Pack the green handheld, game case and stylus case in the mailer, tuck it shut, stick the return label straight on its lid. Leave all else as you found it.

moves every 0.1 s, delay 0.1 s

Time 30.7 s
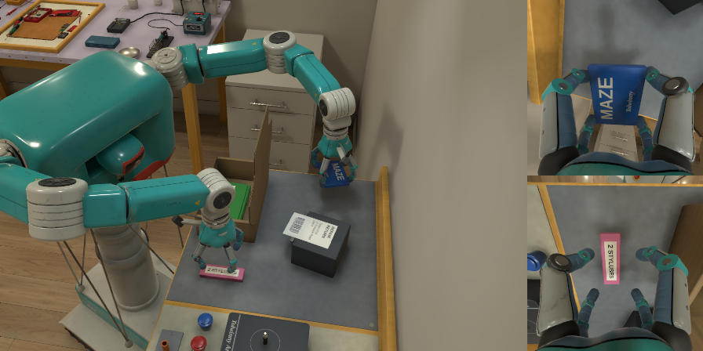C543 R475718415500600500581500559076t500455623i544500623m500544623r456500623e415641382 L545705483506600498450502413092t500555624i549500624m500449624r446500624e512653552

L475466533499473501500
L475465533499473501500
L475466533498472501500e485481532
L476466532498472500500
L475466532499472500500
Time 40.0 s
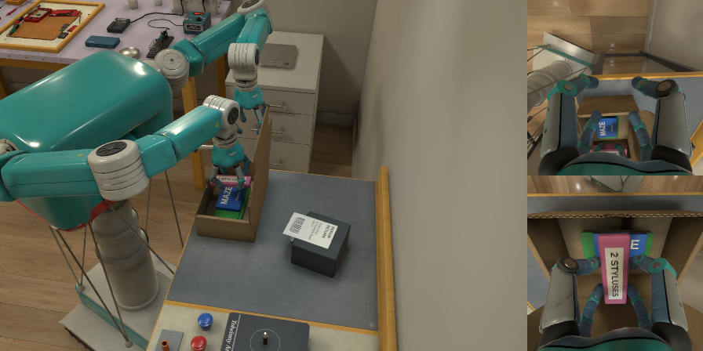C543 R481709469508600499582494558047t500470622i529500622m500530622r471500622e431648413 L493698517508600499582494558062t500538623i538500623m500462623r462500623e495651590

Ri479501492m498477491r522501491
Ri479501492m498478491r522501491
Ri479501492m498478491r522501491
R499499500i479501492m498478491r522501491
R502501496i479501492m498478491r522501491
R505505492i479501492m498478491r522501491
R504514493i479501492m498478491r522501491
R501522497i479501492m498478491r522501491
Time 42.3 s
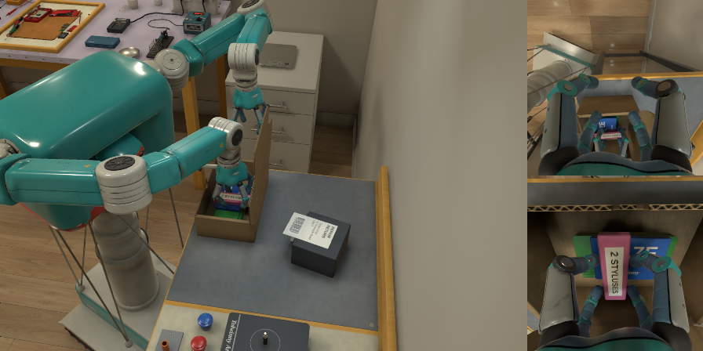C543 R483722466508600498582494558057t500465622i534500622m500535623r465500623e433656412 L493698517508600499582494558062t500538623i538500623m500462623r462500623e495651590

R498481500t500492501i505500501m500503500r497500500
R495470494t500494500i506500500m500506500r494500500e495480493
R491463486t500499500i503500500
R484469473t500497500i506500500m500507500r493500500
R477483461t500499500i503500500m500504500r496500500
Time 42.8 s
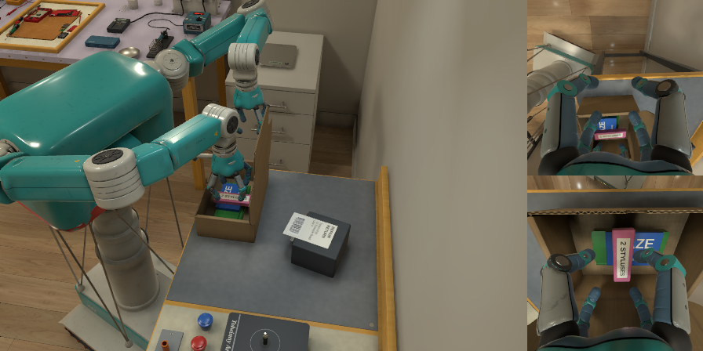C543 R479708459509600498582494558072t500457623i542500623m500541623r459500623e429647404 L493698517508600499582494558062t500538623i538500623m500462623r462500623e495651590

R474491455t500495500i506500500m500507500r493500500
R473493454t500498500i503500500m500503500r497500500e473492455
R473494455t500494500i507500500m500507500r493500500
R473494454t500498500i503500500m500502500r498500500
R474493454t500495500i506500500m500505500r495500500
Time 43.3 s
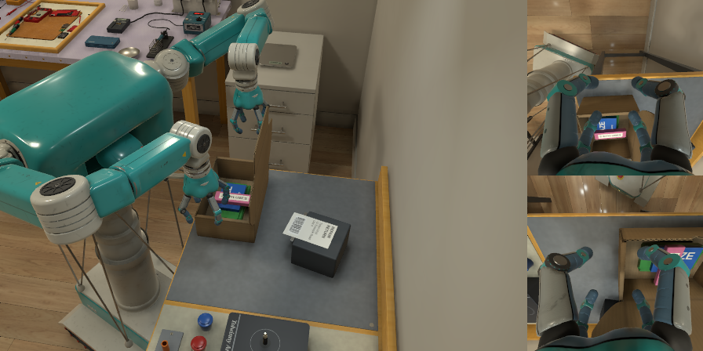C543 R464704434509600499582493557084t500451623i549500623m500549623r451500623e413644379 L493698517508600499582494558062t500538623i538500623m500462623r462500623e495651590

R474493454
R473493454i503500500e459496468
R473493455
R474493455
R474494455
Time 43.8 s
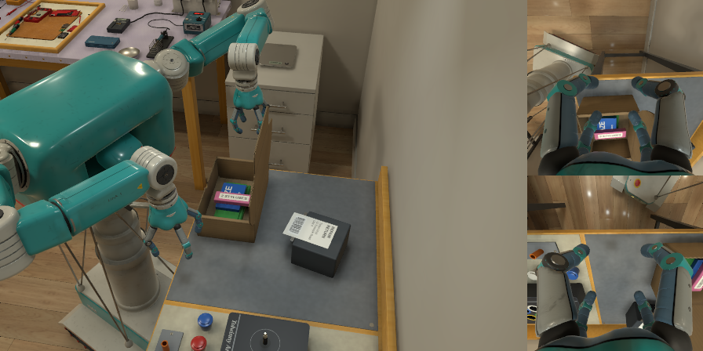C543 R450701408509600499582494557090t500448623i552500623m500551623r449500623e391643362 L493698517508600499582494558062t500538623i538500623m500462623r462500623e495651590

R477494460
R481495468500500500500
R487496479
R493498488
R497498495
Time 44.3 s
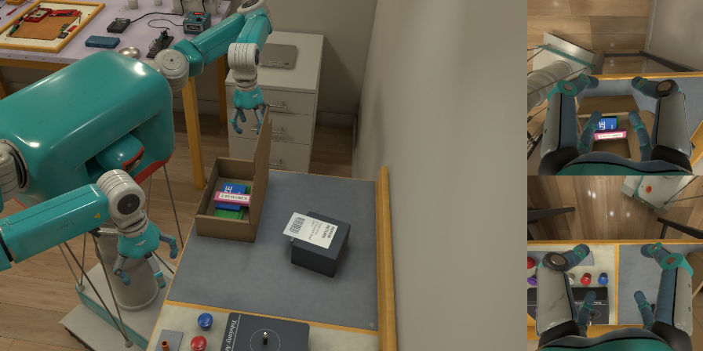C543 R441700392509600499581494558090t500448623i552500623m500551623r449500623e375644356 L493698517508600499582494558062t500538623i538500623m500462623r462500623e495651590

hold
hold
hold
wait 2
B499500506
B497500519
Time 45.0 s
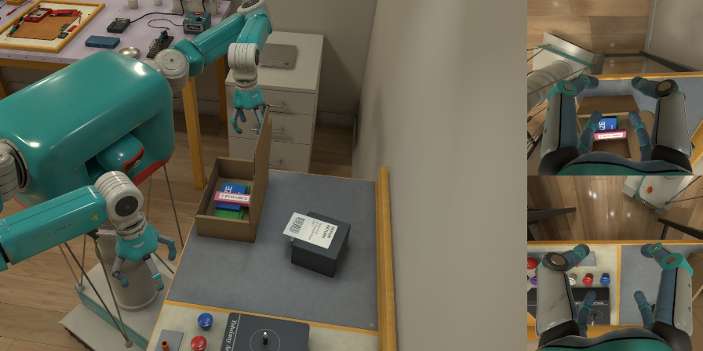C543 R441700392508600499581494558090t500448623i552500623m500551623r449500623e375644356 L493698518508600499581494558062t500538623i538500623m500462623r462500623e495651590

B494500537
R499498502 L498498502 B492501551
L499499502 B490502561
L500500501500499500500 B490504569
R500499500 L499499501 B490505574
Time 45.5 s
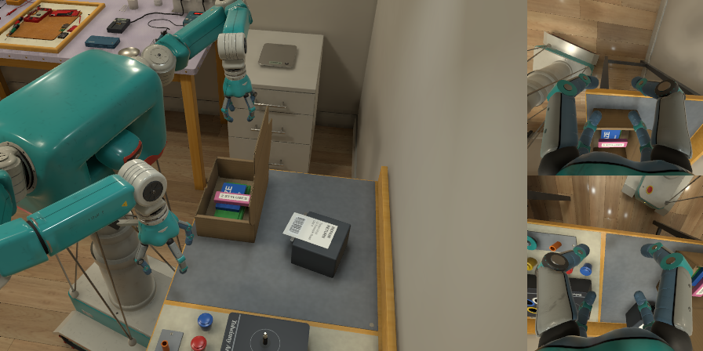C543 R455700406509600500568494573090t500448623i552500623m500551623r449500623e394644357 L480698540509600501568494573062t500538623i538500623m500462623r462500623e471651609

B490507571
R501499500 B490509565
B492511555
R500499500 B494513541
L501499500 B496514522
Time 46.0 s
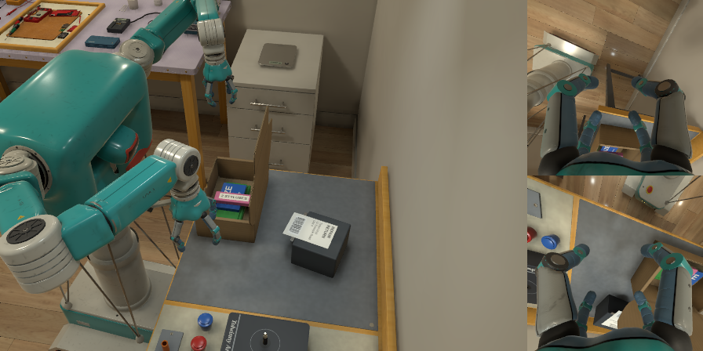C543 R466700419508600502555494583090t500448623i552500623m500551623r449500623e417644361 L468698555508600502555494584062t500538623i538500623m500462623r462500623e444651623

R498499499
R497498499 L499498499
L499499499
hold
L500499500500501500500
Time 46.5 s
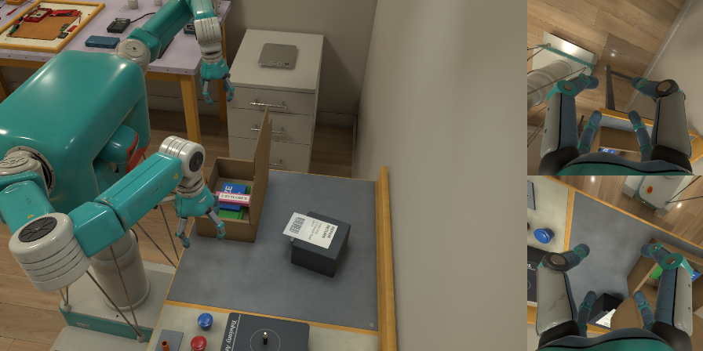C543 R466700420508600502554494584090t500448623i552500623m500551623r449500623e418644362 L467698556508600502553494584062t500538623i538500623m500462623r462500623e442651624

R500499500
hold
R499499500
hold
B500500500
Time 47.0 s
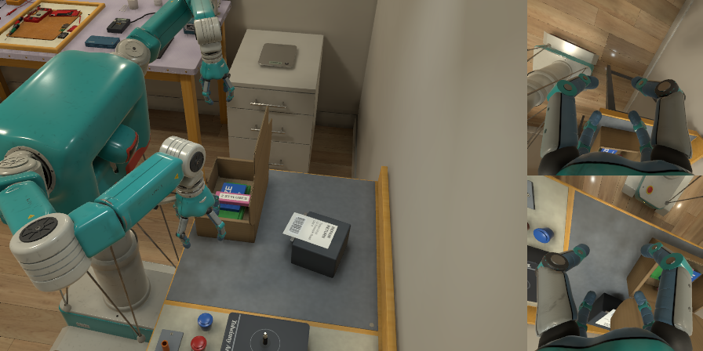C543 R466700420508600502554494584090t500448623i552500623m500551623r449500623e418644362 L467698556508600502554494584062t500538623i538500623m500462623r462500623e442651624

Rt500497501i506500500m500503501r494500501
Rt500491502i516500499m500510502r482500499
Rt500484501i533500493m500516501r470500495
Rt500486500i533500491m500517500r463500487
Rt500488499i525500490m500512499r475500489
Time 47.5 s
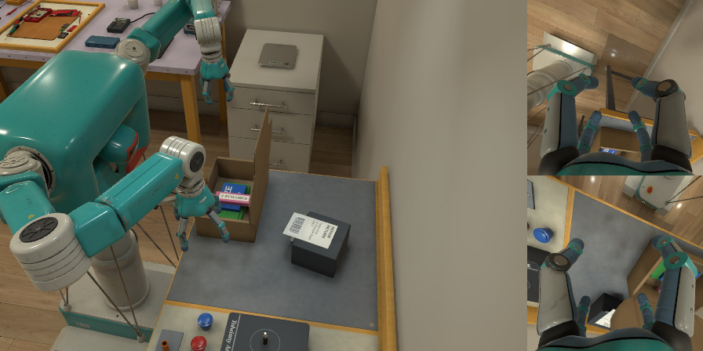C543 R466700420508600502554494584124t500432624i585500617m500569624r415500617e418644362 L467698556508600502554494584062t500538623i538500623m500462623r462500623e442651624

Rt500493499i513500492r485500491
Rt500496499i506500495r492500494
Rt500499499
R500498500t500502500i506500495m500498500 Lt500498500i498500500m500502500r502500500
R501496500503502500500t500504501m500494502 L502496496498499501500t500496500i495500500m500505500r505500500
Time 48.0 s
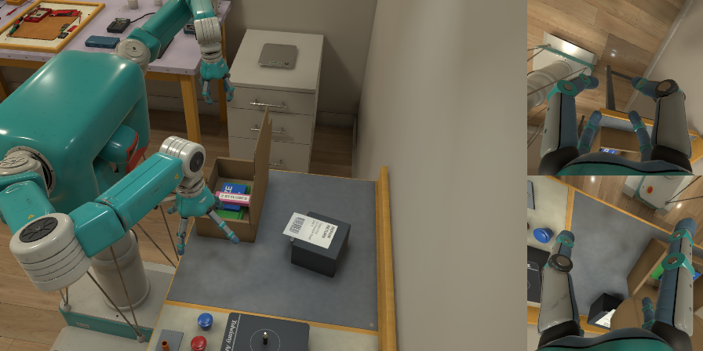C543 R466700420508600502554494584126t500427623i591500613m500572623r404500609e418644362 L467698556508600502554494584062t500537623i538500623m500462623r463500623e442651624

R501494499507505501500t500502500m500498500 L504492492496497503500t500498500i498500500m500502500r502500500
R503491498511507501500t500502501m500497501 L509487484493493506500t500497500i497500500m500503500r503500500
R504488498514510501500t500508502i499500501m500489503r502500502 L514481476490490509500t500492498i489500498m500511498r511500498
R505486497517512502500t500503499i501500499m500498499r500500499 L518477470487488511500t500495500i495500500m500505500r504500500
R506485497519513502500m500499498 L520474466485486512500t500498500m500502500
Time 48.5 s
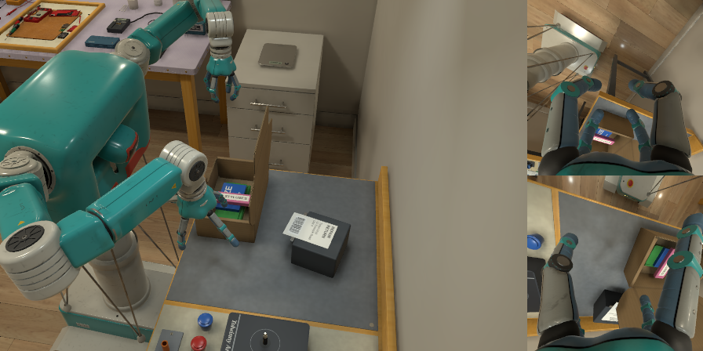C543 R469694420508596526569476569115t500435625i595500610m500563625r405500610e412646357 L474689543494598483538518591045t500529622i529500622m500471622r471500622e451654619

R506485497520514502500t500500498m500502497r499500499 L521473464484486512500t500494499i492500498m500508498r508500498
R507486497521514502500t500503499m500499498 L521473464483486513500t500496501i496500501m500504501r503500501
R508487496521514502500t500504500m500497500 L520473464483485513500m500503501r503500501
R509489496521514503500t500503501i501500499m500494501r498500498 L520474464484485512500t500497501i498500501m500502501r502500501
R510491496522513505500t500501500m500497500r498500498 L520474464484486512500t500496500i497500500m500504500r504500500
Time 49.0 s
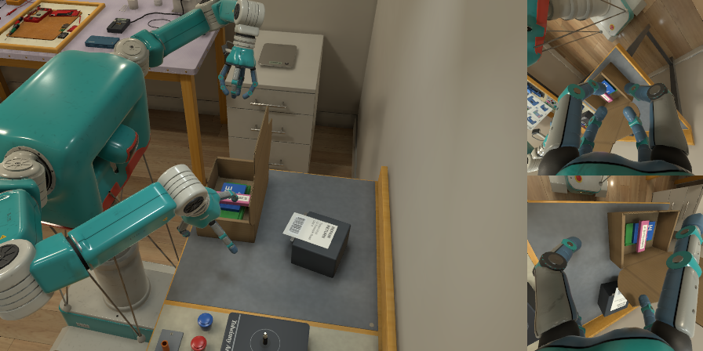C543 R473688419515582555583460538112t500437623i595500610m500562623r406500610e404651352 L485675525481586453508549587038t500525623i525500623m500475623r474500623e463658608

R512493495522511508500t500502501m500496501e496511496 L520474464483486513500t500496499i495500499m500505499r505500499
R515495494522509509500t500508501i499500500m500488501r500500499e501512498 L520473464483485513500t500497500i498500500m500502500r502500500
R515498495522509509500t500503500i502500498m500496500r498500498 L519473464484485513500t500495500i496500500m500504500r504500500
R515500495522509509500t500502499i502500498 L518474464483485513500i496500501
R515502495522508510500t500501499m500499499e506529499 L517475463482485513500t500495500i496500500m500504500r504500500e505504493
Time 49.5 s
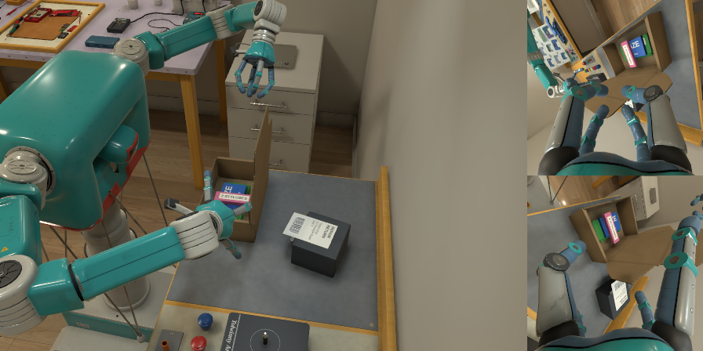C543 R481686416516555582594466504099t500442624i593500611m500554624r407500612e404659350 L496661504479561423471571564026t500519623i520500623m500480623r479500623e471661598

R514504496521506510500t500502499e509536501 L515478463482486514500t500495500i495500500m500504500r504500500e507498490
R513505496521505510500t500504500m500497500e509539503 L512482462483487515500i495500499m500504500r504500500e503490489
R512505496519505510500t500505500m500497500e508538505 L506490460485490515500i496500500m500504500r504500500e505492488
R510506496516503509500m500496500e507536506 L500498462487494515500t500498499i497500499m500502499r502500499e508500486
R508504497513502507500t500503500r497500497e505527506 L497502469489497513500t500493497i491500496m500509496r509500496e507505487
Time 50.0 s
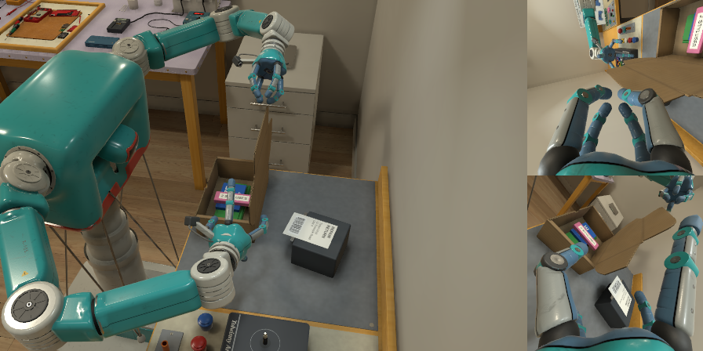C543 R489689414517525595598487486090t500447623i594500611m500551623r407500611e408679352 L502653482484529406439572533016t500514623i515500623m500485623r484500623e474658591

R505504499509502505500t500503500e504519505 L496502480493498509500t500495500i495500500m500504500r504500500e504505492
R502501500505501502500t500503500 L496501491496499504500t500497501i497500501r502500501e502502497
Rt500499500m500498500 L498500497t500499501i499500502m500500502r500500502e500501500
Rt500504500i501500499m500491499r498500498 Lt500496501i497500501m500503501r503500501e500501500
Rt500501500i503500498m500499500r496500497 Li495500500m500504500
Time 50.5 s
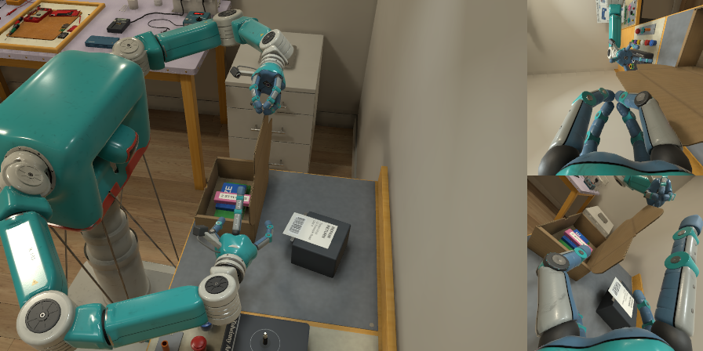C543 R490690414518517597598493483081t500451623i593500611m500545623r408500612e409684354 L501654476483521404433569526005t500508623i509500623m500490623r489500623e476659589

Rt500504500m500495500 Lt500495500i495500500m500505500r504500500
Rt500500499m500504500r498500498 Lt500496499i494500499m500505500r505500500
R498498501t500499500r497500497 Lt500496499m500505500r505500500
Rt500499500r497500497 Lm500506500r506500500
Rr497500497 Lt500494497i492500496m500506497r506500497
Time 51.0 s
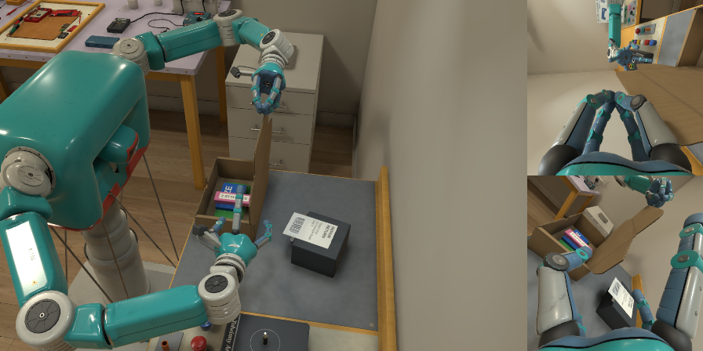C543 R490690414518517597598493483083t500451623i596500609m500547623r407500612e409684353 L501654476483521404433569527001t500506625i508500625m500492625r491500625e476659589

Lt500493496i490500495m500508495r508500495
Rr497500497 Lr508500495
Lt500493497i490500495
Rt500505500m500495500 L499501500
L502506500500500499500t500494497
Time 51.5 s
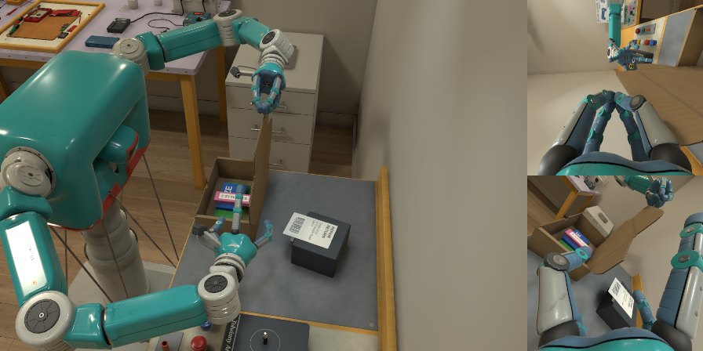C543 R490690414518517597598493483082t500452623i596500608m500548623r407500612e409684353 L501654476483521404433569527000t500506624i507500625m500493624r492500624e476659589

Rt500505500m500495500 L502509500e500503501
Rt500505500m500495500 L498507500500500499500i491500495r507500496e498498504
Rt500505500m500495500 L493504501500499498500e497496506
Rt500505500m500495500 L490502502e497497507
Rt500505500m500495500e501500500 L489502503499500498500e496496508
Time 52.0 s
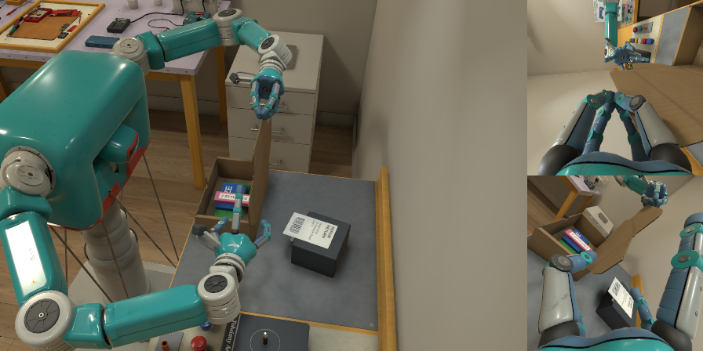C543 R490690414518517597598493483067t500460623i596500608m500540623r407500612e409684353 L500658476485521403435571526000t500506624i507500625m500493624r492500624e475659591

Rt500505500m500495500 L487502503499500497500t500495497i492500496r506500497e495493508
Rt500505500m500495500 L485503503500499496500t500492495i488500494m500510495r509500495e494493510
Rt500505500m500495500 L484505504500499495500t500486491i479500487m500519488r517500489e494493509
Rt500505500m500495500 L484507504499499494500t500481487i472500479m500526481r524500482e493492510
Rt500505500m500495500 L484508504499499492500e492493512
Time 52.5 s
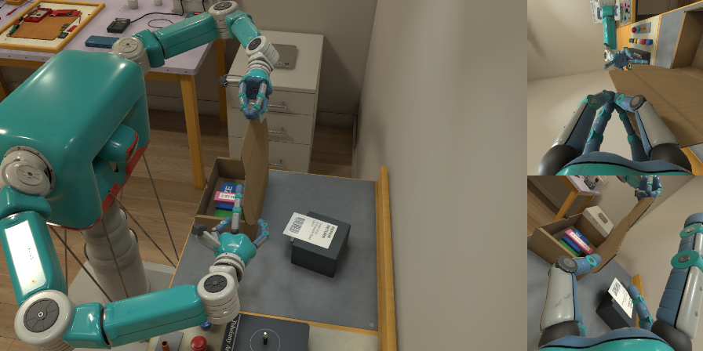C543 R490690414518517597598493483053t500468623i596500608m500534623r407500612e409684353 L492659477488520403441577523000t500505623i507500624m500494623r494500623e471655596

Rt500505500m500495500 L485510504499498489500r524500483e493494509
Rt500505500m500495500 L487513504499498487500t500481488i472500480e493494509
Rt500505500m500495500 L488515505499498486500e493496509
Rt500505500m500495500 L489518504499497485500
Rt500505500m500495500 L492520504499497483500
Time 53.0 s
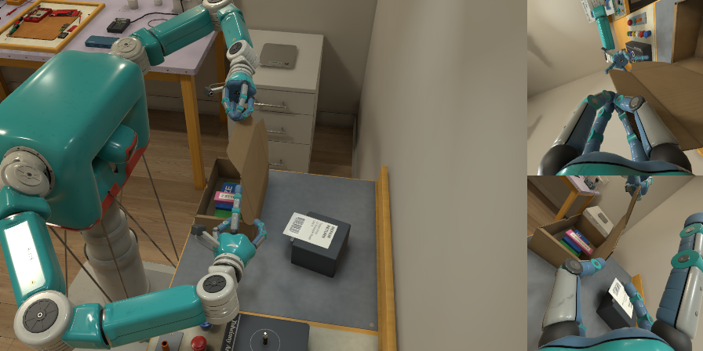C543 R490690414518517597598493483038t500475623i596500608m500527623r407500612e409684353 L484664478497518402462591518000t500504623i506500624m500494623r495500622e467651601

Rt500505500m500495500 L493517504499497482500
Rt500505500m500495500 L493515503499497482500
Rt500505500m500495500 L494514503499497481500
Rt500505500m500495500 L496516503499497481500
Rt500505500m500495500 L497518503499496482500
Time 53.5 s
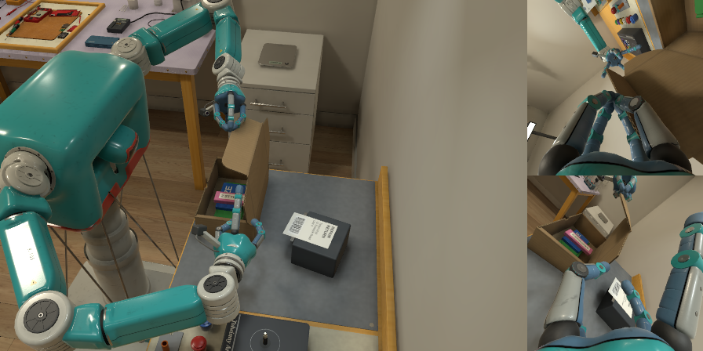C543 R490690414518517597598493483024t500483623i596500608m500520623r407500612e409684353 L481672479509515402495599515000t500503623i507500625m500494624r496500622e466651602

Rt500505500m500495500 L498520502500496482500
Rt500505500m500495500 L500522501500497481500e505500493
Rt500505500m500495500 L503522501500497483500
Rt500505500m500495500 L506520500500498486500
Rt500505500m500495500 L505511500500499492500
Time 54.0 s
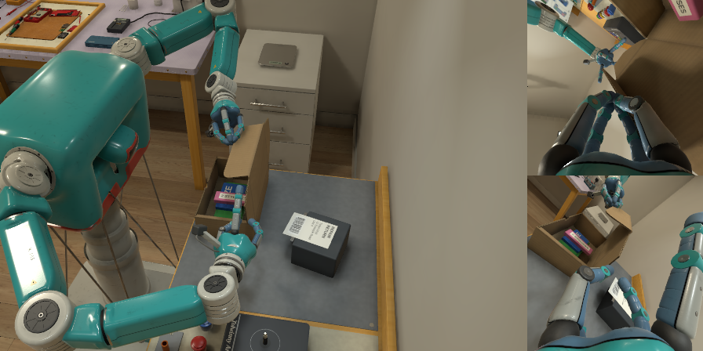C543 R490690414518517597598493483010t500490623i596500608m500513623r407500612e409684353 L482683479518510402526596515000t500503623i507500625m500494624r496500622e469652599

Rt500505500m500494500 L502495501500500502500
Rt500505500m500494500 L500479501501501510500
Rt500504500m500494500 L498469501501502515500
Rm500494500 L497465502500502515500t500484489i474500481m500523483r520500485
Rt500505497i499500501m500493496r497500497 L495462506500502510500t500494494i486500490m500512491r510500493
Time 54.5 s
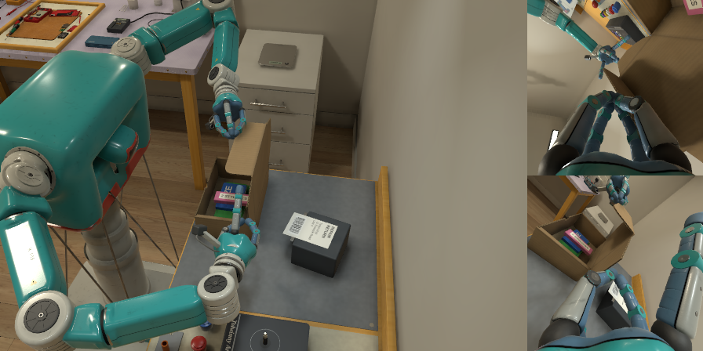C543 R490690414518517597598493483000t500496624i596500608m500507624r407500612e409684353 L482673480514513402509598515000t500504624i507500625m500494623r495500622e466648602

Rt500511493i496500504m500484490r499500499 L496465514500501505500t500507499i502500497m500497498r496500499
Rt500506497i495500504m500492495r503500502 L499477527t500512501i509500499m500491500r490500501
Rt500504498i495500504m500493497 L503490531500501499500t500509500m500491500
Ri496500503m500494497r501500500 L504500525500503496500t500506500
Rt500504498i495500503 L505507518500505492500
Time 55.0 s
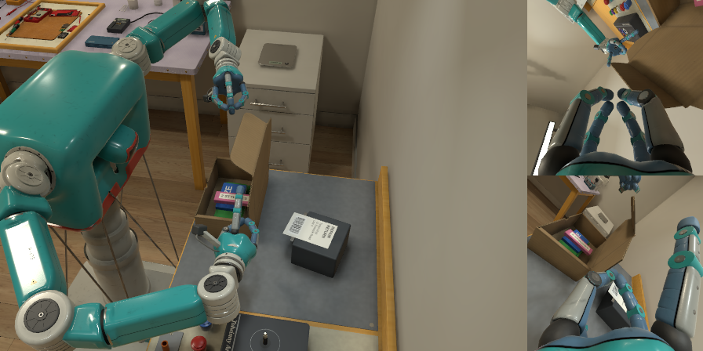C543 R490690414518517597598493483000t500496623i591500613m500506624r414500616e409684353 L482664493510514402510598515017t500515623i515500623m500485623r485500623e456652614

Ri496500503r496500497 L508511521500506488500
Rt500503498i496500502 L510513526501507486500t500495500i495500500m500504500r505500500
Ri498500501m500494497 L510513528501507486500
L510513527500507485500t500495500i494500500r506500500
Rm500495497 L510514525500508485500t500496500m500505500
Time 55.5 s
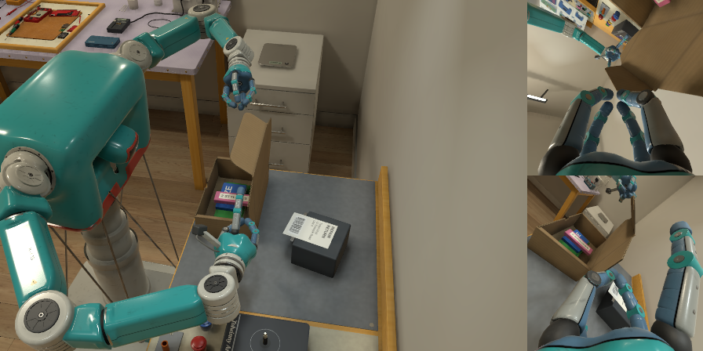C543 R490690414518517597598493483000t500496623i586500616m500506624r412500615e409684353 L487671506503514401534593514010t500511623i511500624m500488623r489500624e450671621

L511513523501508485500t500497498i495500497m500504498r505500497
L512512520501508485500t500499500i499500499m500501500r501500499
Rt500503498 L515513517500508485500m500501500
Rm500495497 L521515514499507485500t500500501i500500501m500501501r500500501
L526516510499507485500
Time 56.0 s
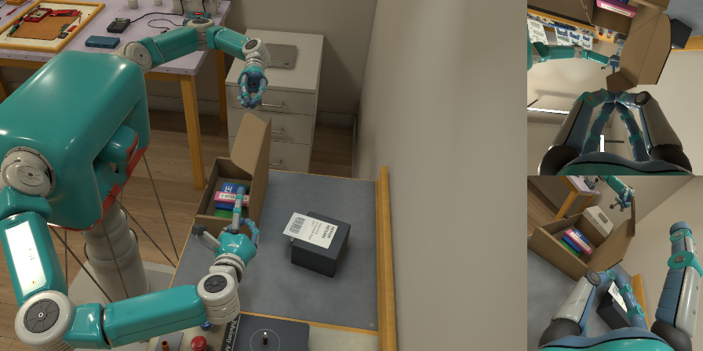C543 R490690414518517597598493483000t500496623i586500616m500506623r411500615e409684353 L496679517492516402561579508005t500509623i509500623m500490623r491500623e450683620

L528515504499508486500
L526513500500507487500
Rm500496497 L520509499500505490500
Rt500502498 L513505499499503493500
hold
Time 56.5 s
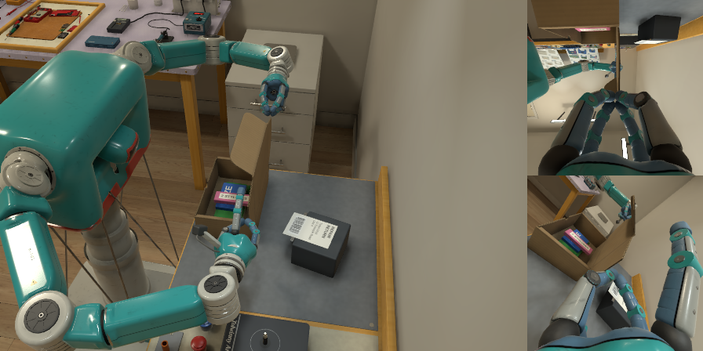C543 R490690414518517597598493483000t500496623i586500616m500506623r411500615e409684353 L508686519485517403576565499005t500509623i509500624m500491623r491500624e458691611

hold
hold
hold
R500498506500500502500 L499499496501500502500
R501498512500500503500e505505504 L498499492501500503500
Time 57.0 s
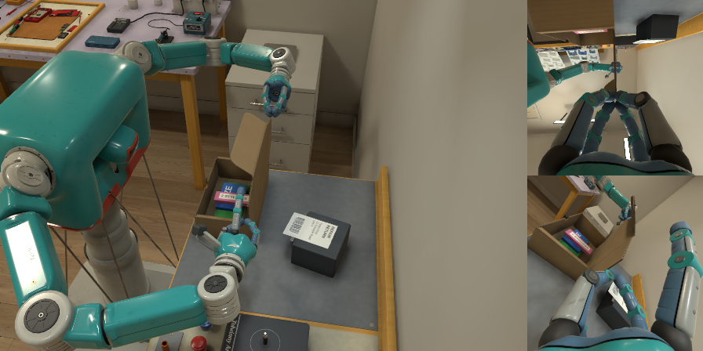C543 R490690415518517597598494483000t500496622i586500616m500506623r411500615e409684353 L508687518485517403576565500005t500509623i509500624m500491623r491500624e459691610

R502498514500500503500e506507505 L498499491501500504500
R502499513501500503500e507507505 L498499491501500504500
R501498511501500502500e505506504 L498500492
R500498509e503506503 L497499493
R498499508e501506502 L495498493
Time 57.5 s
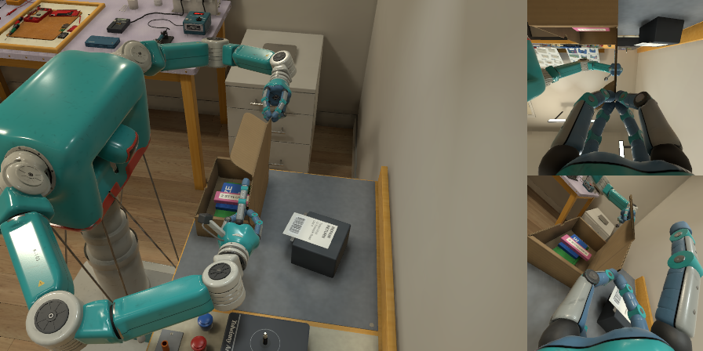C543 R491689421517517597599499483000t500496622i586500616m500506623r411500615e412687356 L508687513484518403572569500005t500509623i509500624m500491623r491500624e460690608

R497499507e499506501 L494498494
Re500504501
Rt500505498m500494497 L498499499
R499498503t500506498i499500501r499500499
Rm500493497
Rt500506497
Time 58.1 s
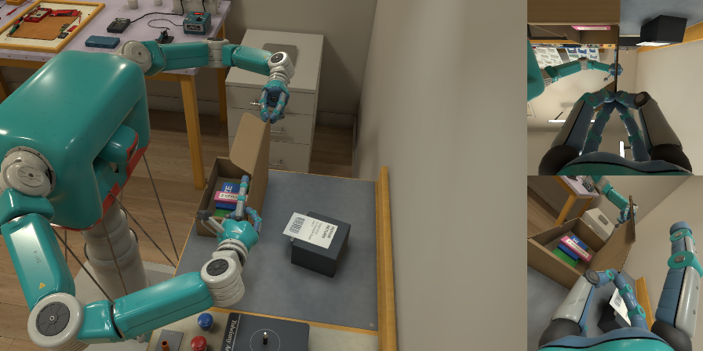C543 R491690422517517597598499483000t500497622i586500616m500504621r412500615e412689356 L507687512484518403573569500004t500509623i509500624m500491623r491500623e460691608

R497499503500500498500t500506497i498500501m500491496r499500499 L496499499499501499500
R494499504499500497500t500507496i497500502m500489495r499500499e497506500 L493499499499501497500
R492499505499499497500t500509495i495500503m500488493r499500500e497509501 L491499499499500496500
R492499505500499497500t500508496m500490495r499500500e497509501 L491499500499500497500
R492499506500500497500t500508497i498500501m500491496r498500498e495508500 L491499499500500497500t500499499r500500499
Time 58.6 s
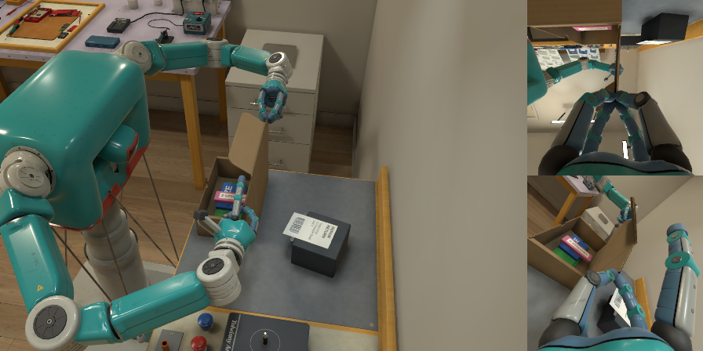C543 R489690423518518597598495483000t500496623i582500619m500505622r414500617e409692356 L504687512484517403575566499004t500509623i509500624m500491623r491500623e459691610

R490500507500500497500i501500499r498500498e495509500 L490500498500500497500m500501500
R488501508499499496500t500506497i503500499e493511500 L485501498499501496500
R486501509499499495500t500507496i502500499m500490495 L483501498498500495500r501500500
R486502510499500495500m500491495 L483501497499500495500t500499500
R486502510499500496500i500500499 L483501496499501496500i499500499r502500500
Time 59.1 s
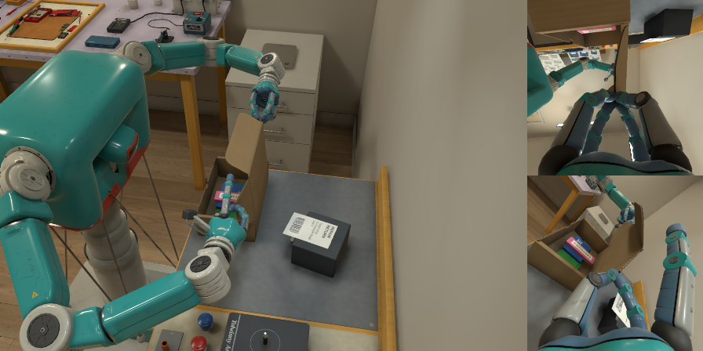C543 R483690425519517597598487483000t500496624i583500618m500505623r415500618e404696355 L498688512486517402580560499005t500508623i509500624m500490624r490500623e455692614

R487502510i501500499 L484501495499501497500
R489501511r495500497 L485501493499500499500t500500501m500503498r503500499
R490501513 L485501491493501501500m500504498
R492501514i501500500 L486502489487503502500
R494500514 L489501488488502502500
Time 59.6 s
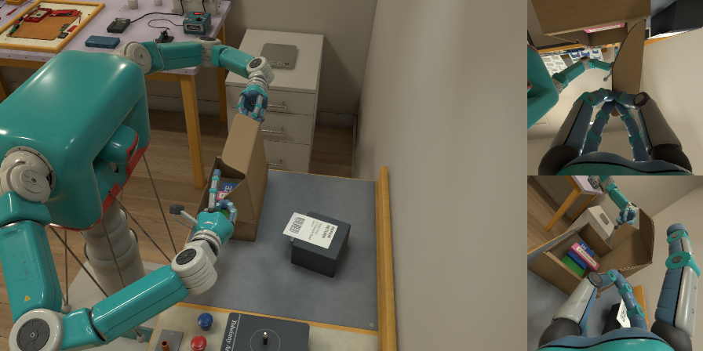C543 R477692432520518596597485483000t500497624i584500617m500505623r412500615e402697354 L490689508484507402581559491005t500508624i511500624m500490624r491500623e452699613

R496499514 L491499487493501502500m500505498
R498499515501500501500t500507496 L493498486497501502500t500500499i496500498r503500499
R500499515501500502500t500508495i499500500m500488493r501500501 L495498485499501502500r502500500
R503498514500500502500t500509495i498500501m500487493r502500502 L497498485500500502500m500504498r501500500
R504497513t500510494i497500502m500486492r503500502 L499498487r499500500
